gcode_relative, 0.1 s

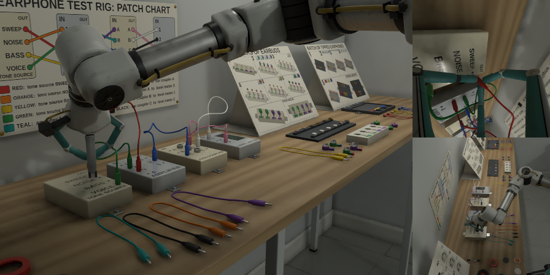R 780 -199 48, 50 -31 -81, 68 -44 59, 10, tips 0 -16 165, 8 4 166, -9 4 166. Base. Camera 67 282 318, 62 -75 -25, -77 -64 0

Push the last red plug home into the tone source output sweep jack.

G91 G1 X1.4 Y-0.5 Z-2.0 A-0.7 B0.1 C0.0 S0.0
